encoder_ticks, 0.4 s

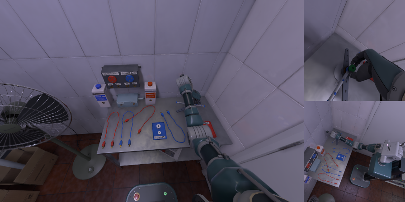R joints 43 12 -6 63 -26 -105 83, 626 -346 103, -1 0 -100, -7 -100 0, 21, tips 15 28 125, 24 64 126, 6 64 126, -10 40 66, -21 39 60. Torso joints 592. Base. Camera 133 -9 679, 67 -5 -74, -8 -100 0
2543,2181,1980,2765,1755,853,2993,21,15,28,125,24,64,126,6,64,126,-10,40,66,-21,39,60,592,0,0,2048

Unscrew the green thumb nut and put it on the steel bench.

2444,2260,1953,2935,1901,968,2744,5,16,39,122,23,60,124,6,58,123,-10,40,62,-20,39,57,591,0,0,2048
